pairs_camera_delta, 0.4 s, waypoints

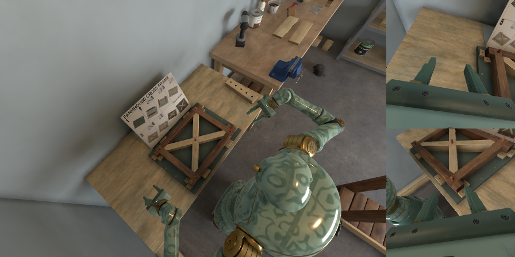R 349 -67 1028, -73 54 42, -36 -82 43, 57. L -217 328 874, -61 -18 77, 61 -72 32, 60. Base. Camera 1912, -5 -45 -89

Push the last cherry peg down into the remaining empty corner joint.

R: position x=+39 y=-24 z=-17 rotation rx=+0.1 ry=-0.2 rz=-0.5 grip=+3 | L: position x=+0 y=+0 z=+0 rotation rx=+0.0 ry=+0.0 rz=+0.0 | base forward=+0 left=+0 turn_left=+0.0
